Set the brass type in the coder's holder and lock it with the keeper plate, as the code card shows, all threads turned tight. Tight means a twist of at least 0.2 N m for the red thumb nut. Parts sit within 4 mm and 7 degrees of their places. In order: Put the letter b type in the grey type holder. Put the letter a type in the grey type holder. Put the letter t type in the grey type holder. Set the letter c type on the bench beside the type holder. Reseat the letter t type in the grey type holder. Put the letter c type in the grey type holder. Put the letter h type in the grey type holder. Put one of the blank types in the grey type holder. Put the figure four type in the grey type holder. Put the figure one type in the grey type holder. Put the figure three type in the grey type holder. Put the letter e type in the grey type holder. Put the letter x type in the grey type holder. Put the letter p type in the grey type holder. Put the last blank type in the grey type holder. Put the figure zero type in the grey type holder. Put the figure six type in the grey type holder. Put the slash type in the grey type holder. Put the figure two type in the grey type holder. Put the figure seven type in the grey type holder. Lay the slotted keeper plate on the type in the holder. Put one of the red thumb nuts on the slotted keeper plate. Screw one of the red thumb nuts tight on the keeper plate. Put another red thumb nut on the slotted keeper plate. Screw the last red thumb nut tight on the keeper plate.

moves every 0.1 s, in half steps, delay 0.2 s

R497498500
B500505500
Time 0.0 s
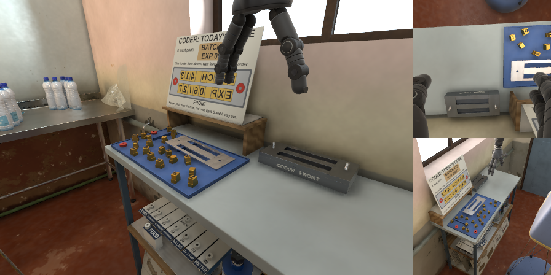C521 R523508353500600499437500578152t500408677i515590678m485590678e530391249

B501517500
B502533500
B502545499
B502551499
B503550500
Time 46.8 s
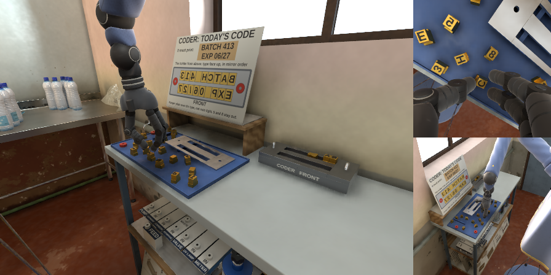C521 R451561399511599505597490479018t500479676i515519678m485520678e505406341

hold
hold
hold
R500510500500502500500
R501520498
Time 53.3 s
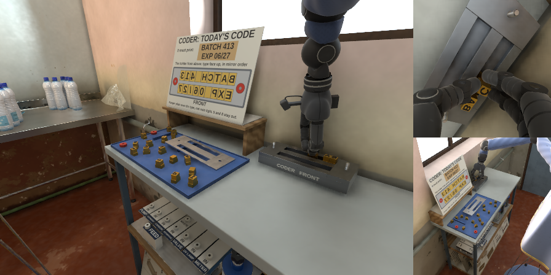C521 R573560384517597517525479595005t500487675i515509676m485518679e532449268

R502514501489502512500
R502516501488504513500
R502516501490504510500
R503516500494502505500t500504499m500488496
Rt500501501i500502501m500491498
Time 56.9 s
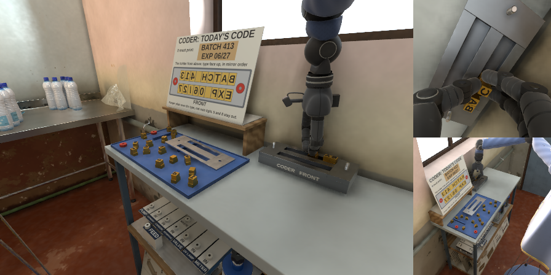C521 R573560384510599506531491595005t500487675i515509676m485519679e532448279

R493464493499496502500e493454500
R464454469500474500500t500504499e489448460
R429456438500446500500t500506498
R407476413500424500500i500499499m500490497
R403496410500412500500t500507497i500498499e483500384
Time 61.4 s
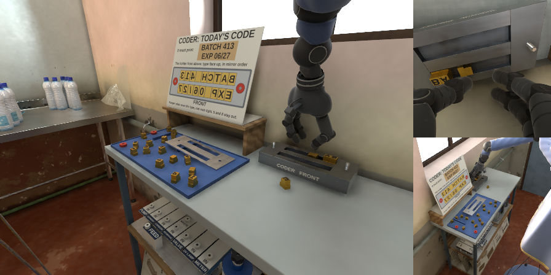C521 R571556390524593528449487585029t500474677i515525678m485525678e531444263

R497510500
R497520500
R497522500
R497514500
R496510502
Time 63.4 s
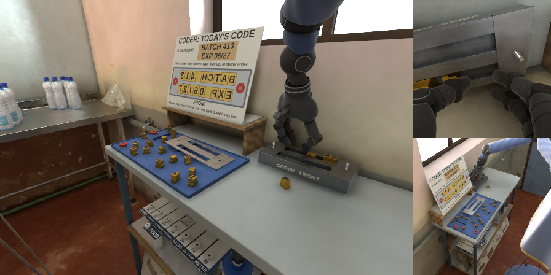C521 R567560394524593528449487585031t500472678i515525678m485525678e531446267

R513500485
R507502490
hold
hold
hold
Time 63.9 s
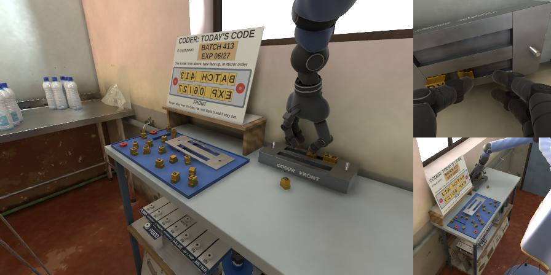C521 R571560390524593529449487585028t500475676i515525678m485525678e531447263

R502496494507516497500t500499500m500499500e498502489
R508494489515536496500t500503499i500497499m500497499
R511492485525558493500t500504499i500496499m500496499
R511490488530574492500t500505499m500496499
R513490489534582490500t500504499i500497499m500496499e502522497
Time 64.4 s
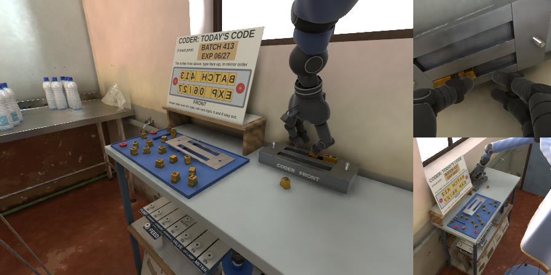C521 R573559388531590530465482592025t500476676i515524678m485524678e531447260

R513494492533582489500t500498501i500501501m500501501
R512496494531576491500t500501500i500499500m500499500
R511502495529568491500t500499501i500500501m500500501e508522543
R508508496517544493500m500499500
R502512501505518496500t500503499i500497499m500497499
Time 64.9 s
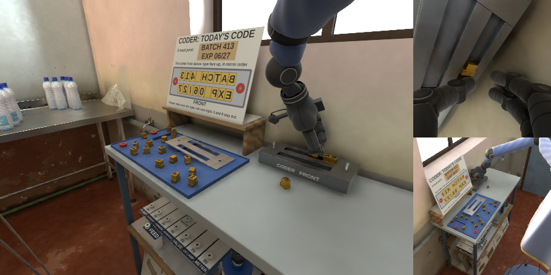C521 R578558385557579523528455584020t500479676i515521677m485521678e531453261

R499510502t500500501i500499500m500499500
R497504500t500503499i500498499m500497499
R495502504t500504499i500496499m500496499
R493502507500500500500t500496502i500500501m500501501
R489500509t500494502m500502501
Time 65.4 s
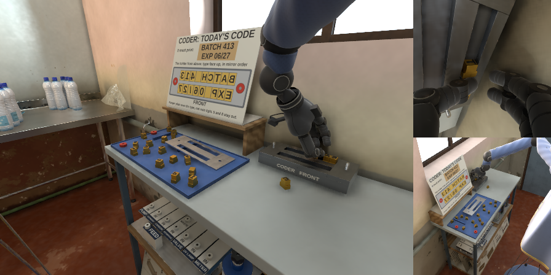C521 R579561385562576519539450577014t500482675i515519677m485519677e532455266

R486498512t500492503
R485500514
R485498514t500494502
R487496511t500499500
R487496508t500501500
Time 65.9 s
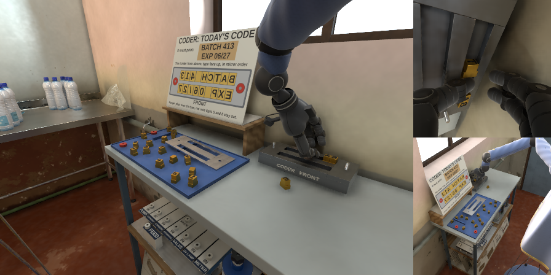C521 R577561387562576519539450577020t500477677i515519678m485520678e533455269

R490494503494490501500
R496490499490476503500e498490476
R496488495482456504500t500501499
R494486495475438507500i500501500
R490490500470426508500t500496500i500505500m500505500e491484451
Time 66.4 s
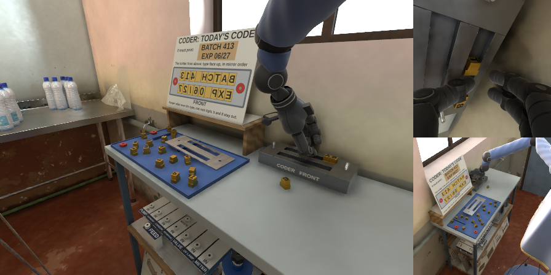C521 R575561389559578522530454584019t500478677i515520678m485520678e532454269

R491490506469420509500t500495500e494482474
R489494509469418509500e496478495
R489500505469420509500i500502500
R492502501474436508500
R494498501486466505500
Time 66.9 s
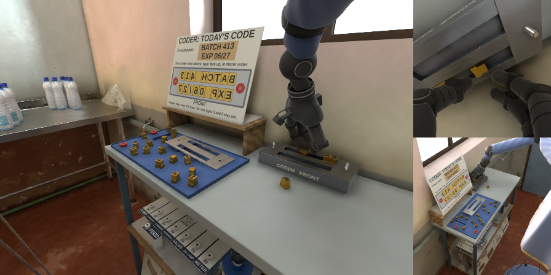C521 R573560389537588530475478594027t500474677i515524678m485524678e531449261

R497496500
hold
R497496500500500500500
hold
R497500500
R496508502
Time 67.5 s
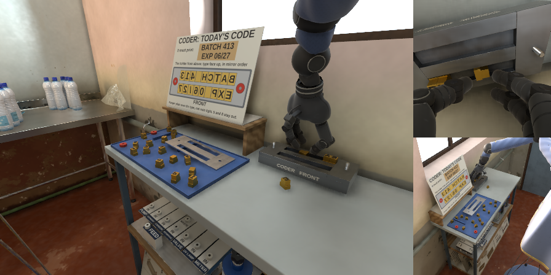C521 R572560389524593529449487585029t500474677i515525678m485525678e531446263

R496512502
R496510502
R497506500
hold
R497500500500502500500t500505500i500495500m500495500
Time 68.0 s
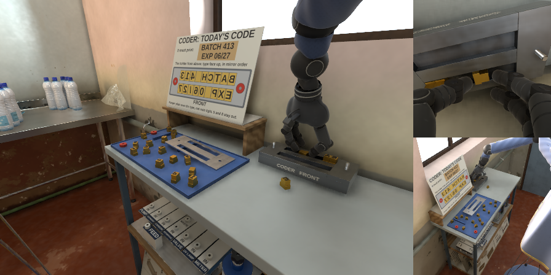C521 R571563390524593529449487585029t500474677i515525678m485525678e531448264

R497498500500504503500
R497498500502506504500t500505500i500495500m500495500
R498498499503508502500t500505500i500495500m500495500
R497498498502508501500t500502499i500498499m500499499
Rt500504498i500495498m500498499
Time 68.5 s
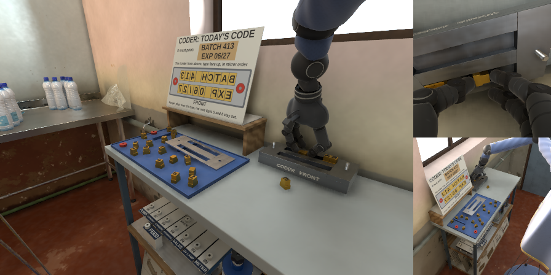C521 R571564390524593529451486586020t500478677i515521678m485520678e531448264

R497496500t500506497i500493497m500497498
R497490500t500503499i500496499m500499500
R497476500e498488499
R497458500
R483448493500498500500
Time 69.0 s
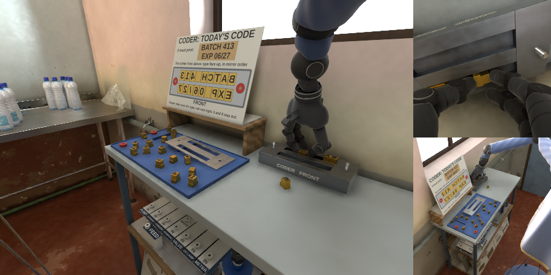C521 R571564390524593528454485588016t500480676i515520678m485517677e531449263

R455454480500492500500t500503499i500495498m500499500
R431470465500488500500t500504499i500494498
R416484459500484500500t500505498m500498499e488496442
R410494457500482500500t500506498i500493498m500498499e486498441
R409498456499480502500t500507498m500497499
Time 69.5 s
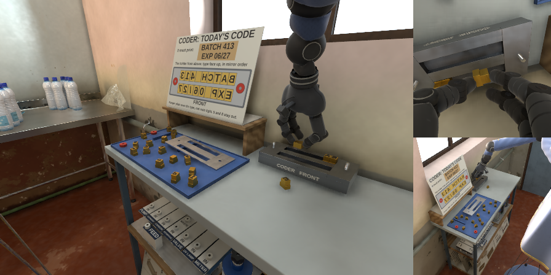C521 R564554385523593530450485585017t500479676i515520678m485517677e529444256

R407500455499480502500t500507498i500492497
R409502456499480502500
R413516456499480502500i500490497m500498500e486516448
R422536461499480502500e489524455
R440552471499484502500e494530468
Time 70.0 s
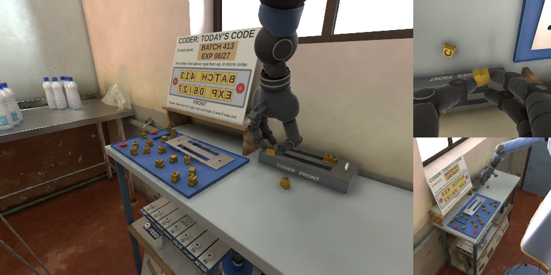C521 R540554373518593533436485576014t500481676i515520678m485514676e526446240

R466562485499488502500e499530484
R486556495
R494542498
R497522500
R497508500
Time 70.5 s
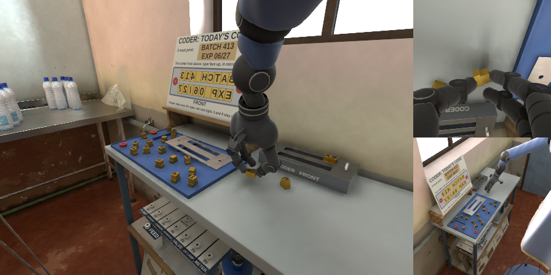C521 R528567367513593534427485567013t500481676i515520678m485512676e525452235

hold
R497496500
hold
Rt500504499i500494498
Rt500501500i500499500
Rt500499500i500501500m500502500
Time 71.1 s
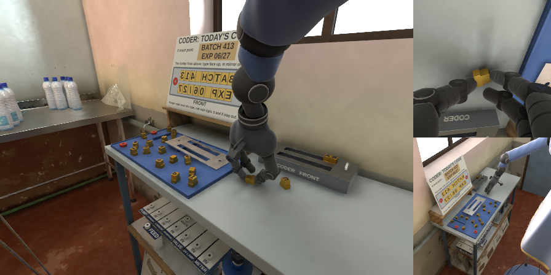C521 R527571367513593535427485567013t500481676i515520678m485512676e525453235

Rt500497500i500503500m500503500
Rt500496499i500504499m500505500
Rt500496499m500505500
R497498500500498500500t500498500i500502500m500507501
Rt500498501m500506501
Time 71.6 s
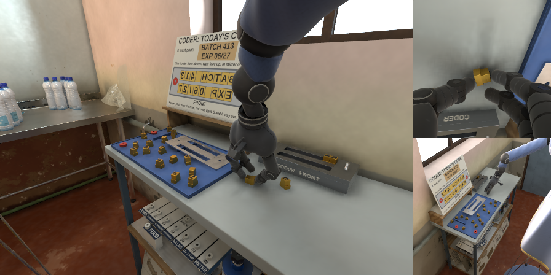C521 R527571367513593535427485567020t500477676i515524678m485516676e525453235

R497488500500500500500m500505501
R497466500500504500500m500504501
R496444499496514502500
R493432503487532508500e509452539
R486440505481548513500t500501500i500499500e516442576
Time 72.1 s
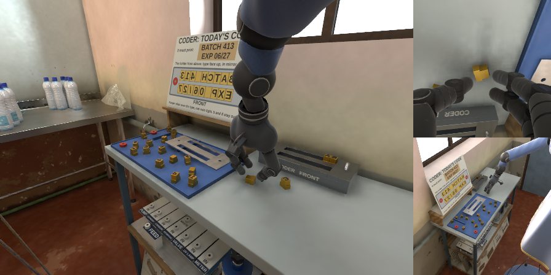C521 R528567367513593534428485568027t500474677i515525678m485523677e525453235

R475464507477558518500t500504499i500496499m500498500e519450596
R474496506476564522500t500503500i500497500e520472599
R482520504478564524500i500498499m500499500e519492583
R492532501483556520500t500504499i500496499m500497499e514508562
R497532500489540515500t500501500i500499500m500501500
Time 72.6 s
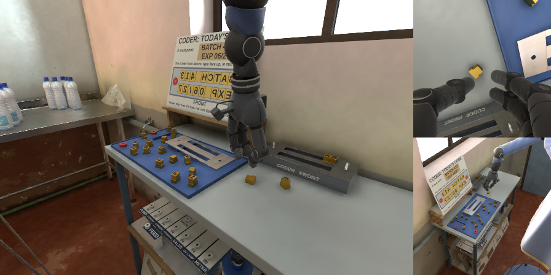C521 R523558367510599513470491595023t500477676i515522678m485522678e528441252

R499522502495524511500t500503499i500497500m500498500
R497508500t500500501i500499501m500499501
Rt500501500i500499500m500499500
Rt500499500m500499500
Rt500499500m500499500
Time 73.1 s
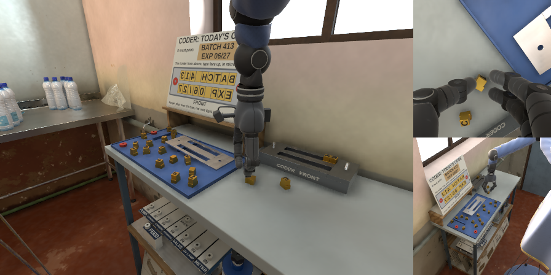C521 R523565367501600504497496600018t500480676i515520678m485521678e530443262

R497502500500502500500
R497508500503508500500
R497514500504508501500
R497516500
R497516500
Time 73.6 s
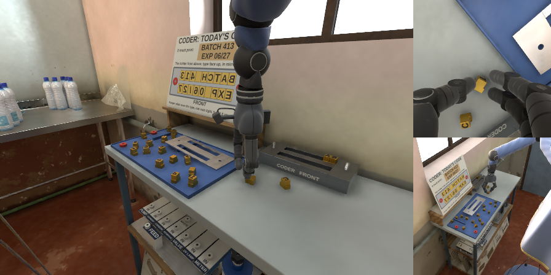C521 R523566367502600505500495600019t500479676i515519678m485520678e530444261

R497516500500502500500
R497516500
R497512500
R497506500t500504500i500496500m500496500
hold
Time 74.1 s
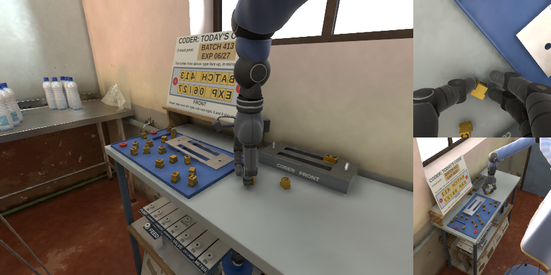C521 R523571367501600506501494600019t500479676i515519678m485520678e531448261

Ri500496500m500495500
Ri500499500m500499500
Rt500502499i500499499m500498499
Rt500505498i500497499m500496498
Rt500508497i500495498m500494497
Rm500494498
R497488500m500493498
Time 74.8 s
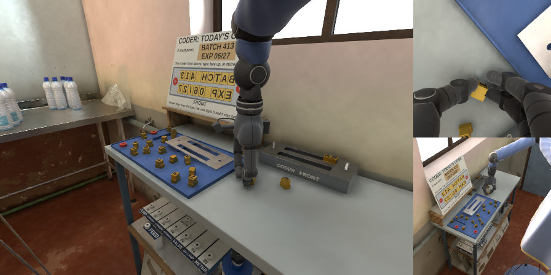C521 R523572367501600506501494600011t500482676i515515677m485517678e531448261

R497468500
R498452499504498508500i500499500e493482475
R502452497512496524500m500491497
R507462493519496541500i500499500
R515472493527494559500
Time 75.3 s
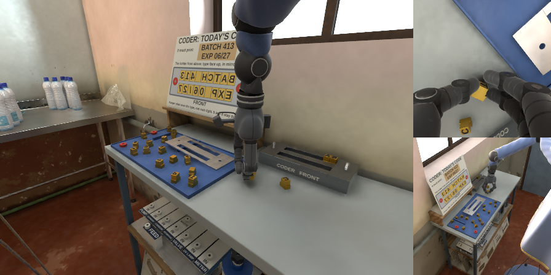C521 R523568367500600506501494600007t500484675i515511676m485517678e530446259

R522482494531492570500
R526496494533492574500e500560476
R525508493533492574500e510560510
R518516496533494571500e513562537
R512522497529494566500
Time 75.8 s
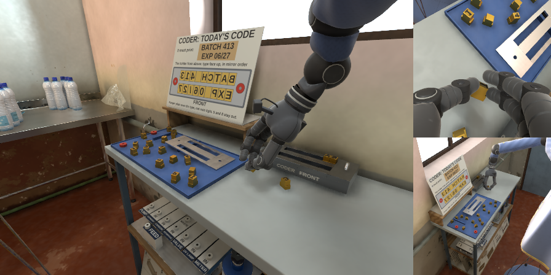C521 R525560366455586524504474597007t500484675i515510676m485517678e528455245

R507530498522496551500
R503532500514498535500
R497530498507498517500
R496522499
R494512501
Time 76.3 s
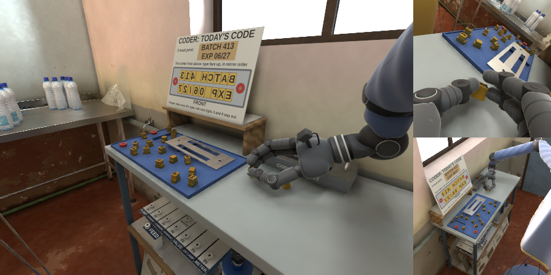C521 R529566366416540537519458589007t500484675i515510676m485517678e531469257

hold
hold
hold
hold
Rt500504499m500494498
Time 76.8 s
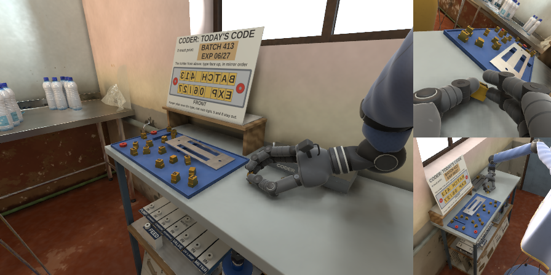C521 R528570366415538537520458588007t500484675i515510676m485517678e532471259

Rt500501500m500498500
Rt500499500i500501500m500501500
Rt500498500i500503500m500502500
Rt500497499m500502499
Rt500498500
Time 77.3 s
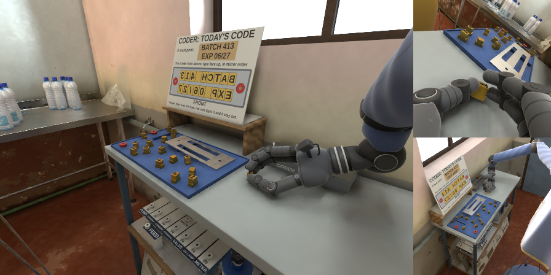C521 R528570366415538537520458588008t500484676i515510676m485518678e532471260

Rm500501500
Ri500503500
R497492500t500499500i500505501
R497472500500500497500t500498501i500506502
R494450501495500489500
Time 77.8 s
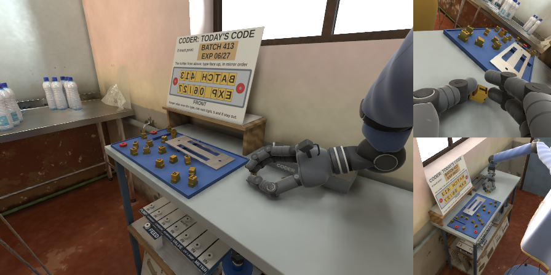C521 R528570366415538537520458588013t500481676i515513676m485520678e532471260

R492436501487500466500m500499500
R489438502477500444500i500502501
R486456505472500430500e488416462
R483480507469500423500
R484502508470500422500
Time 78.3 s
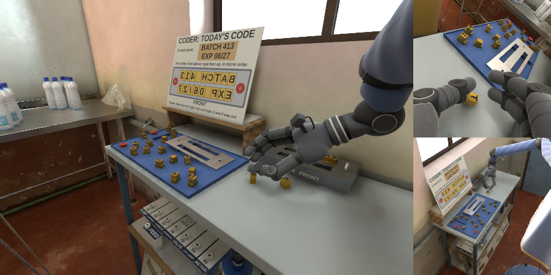C521 R528559366426559533511462592018t500479677i515519678m485520678e530461250

R488516506470500422500
R490524503475500435500
R493522502483500453500e506474549
R494516501490500473500
R496504499495500489500
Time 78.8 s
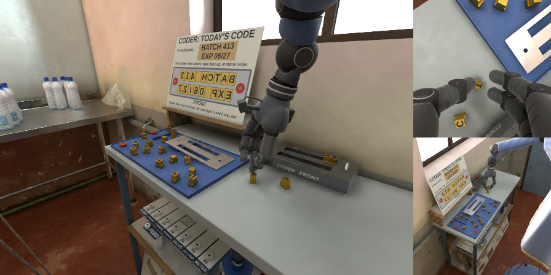C521 R526561367480597513492485599018t500479677i515520678m485519678e529446252

hold
R496498499
hold
hold
hold
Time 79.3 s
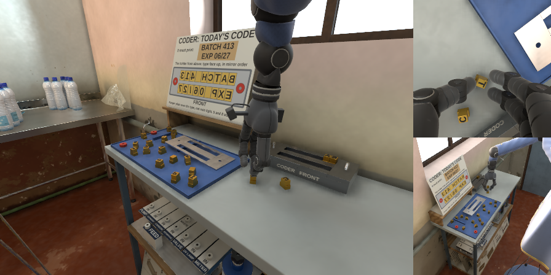C521 R527564366492599509491491599018t500479677i515520678m485519678e529444256

R496498502
hold
hold
R498508499498490499500
R498520499498480499500
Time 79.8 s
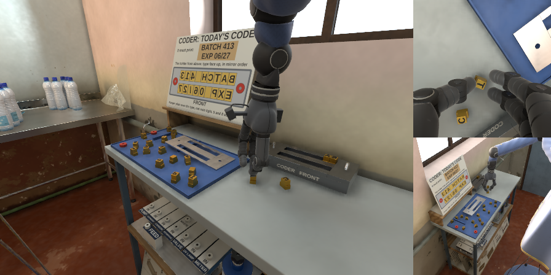C521 R526564367492599509491491599018t500479677i515520678m485519678e530444256

R498524499500484500500
R500520500
R498512499
R497508500t500504500i500496500m500496500
Rt500505500i500495500m500495500
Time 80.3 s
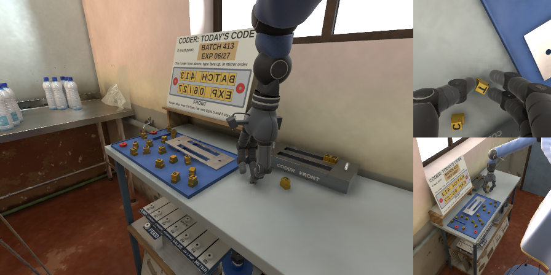C521 R526569366491599507481491598018t500479677i515520678m485519678e530446258

Rt500505500i500495500m500495500
Rt500502499i500499499m500499499
Rt500504498i500498499m500496498
Rt500507496i500496497m500494497
R497494500t500507497
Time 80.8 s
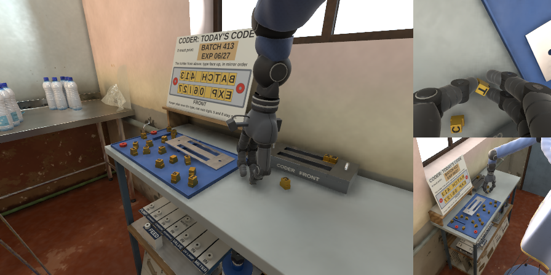C521 R526570366491599507481491598011t500482677i515515678m485517678e530447258

R497474500t500507498i500496499m500492498
R502450501501502498500t500506498m500492497e495478494
R520428507502508497500e493468490
R544418515504514495500t500506498i500498500m500491497e493470490
R577438524505522494500e497484500
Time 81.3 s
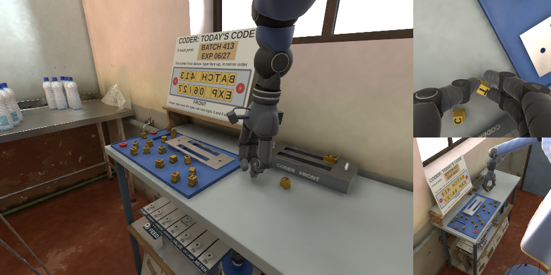C521 R527564367492599508483491598007t500485676i515511676m485517678e530444257

R603466532507526490500e501492516
R616486537507528487500
R616492537507528488500
R609496534507530487500
R596498531506528485500e506510532
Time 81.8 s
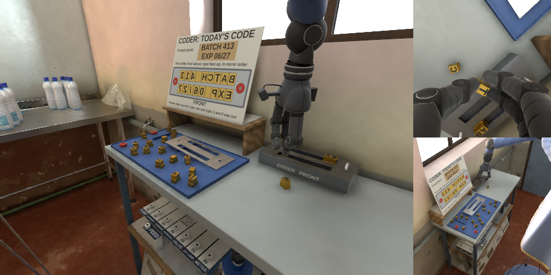C521 R552553375501599514503486599006t500485676i515509676m485517678e529439259

R579506528505526486500e506510529
R561512522504522488500e506514526
R533524512503514490500e505520516
R510528503502508494500e504520505
R498518499
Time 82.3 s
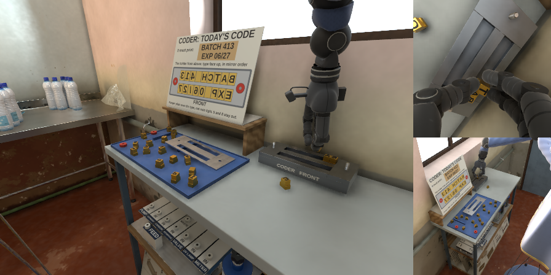C521 R573555382513598516523481596006t500485676i515509676m485517678e531442267

R496504499m500490497
hold
hold
R501500496501500498500
R504504491503498500500
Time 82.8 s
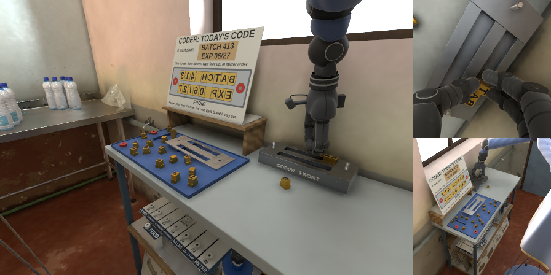C521 R575559382516597516526480595006t500485676i515509676m485517678e531444268

R503506492
R500504497
R496502502
R494500501
R497500500496500505500
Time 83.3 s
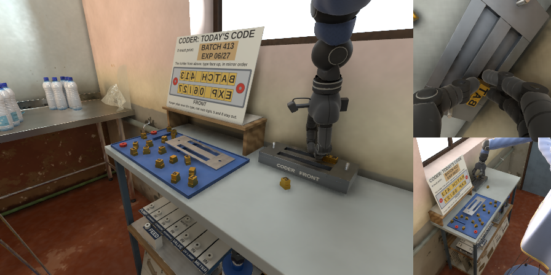C521 R576561381516597518525479595006t500485676i515509676m485517678e531445266

R500500500491500509500
R502502504487502511500
R502504504487504511500
R502502501493504507500
R501502498496502505500
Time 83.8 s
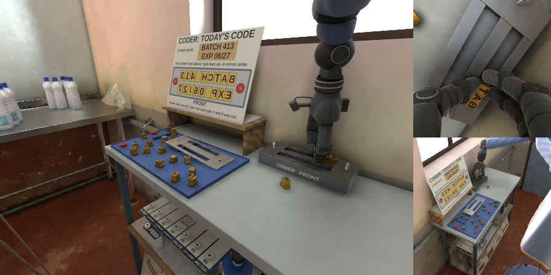C521 R576562381511599513526485595006t500485676i515509676m485517678e532445272

R501502498499502502500m500489496
hold
hold
Rt500503499m500495498
Rt500501500m500499500
Rt500498500i500502500m500502500
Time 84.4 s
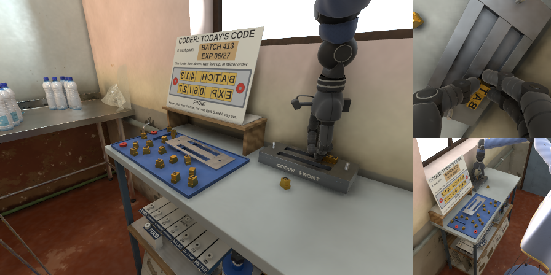C521 R576562381507599509528489595006t500485676i515509676m485518679e532445276

Rt500497500i500503500m500503500
Rt500495500i500504500m500503499
hold
Rt500495501i500502500
Rt500494502m500504500
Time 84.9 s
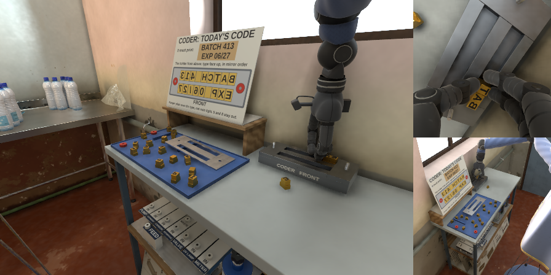C521 R576562381507599510529489595008t500485674i515511676m485520679e532445276

R499488502497500500500
R497468500t500493503m500505500
R481456489499488502500t500496502
R452458468500466503500t500501500m500505500e493476458
R423474446499448504500i500503501m500500501e490478439
